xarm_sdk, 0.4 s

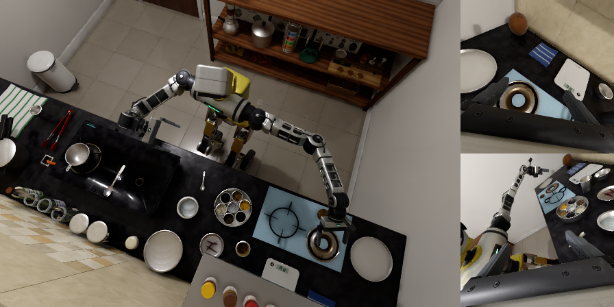R 371 -46 322, -28 86 -42, 92 12 -37, 110. L 370 792 201, 66 41 -63, 57 -82 7, 110. Base. Camera 580 407 1309, -27 -18 -94, -53 85 -1
right.set_servo_cartesian([371.2, -46.4, 322.1, -138.6, -55.8, 61.3])
right.set_gripper_position(850)
left.set_servo_cartesian([370.5, 792.2, 201.3, 173.3, -50.4, 40.4])
left.set_gripper_position(850)
base.move(0.0, 0.0, 0.0)

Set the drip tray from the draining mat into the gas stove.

right.set_servo_cartesian([371.1, -46.5, 322.3, -138.7, -55.8, 61.3])
left.set_servo_cartesian([363.1, 808.5, 137.2, 177.6, -48.6, 44.0])
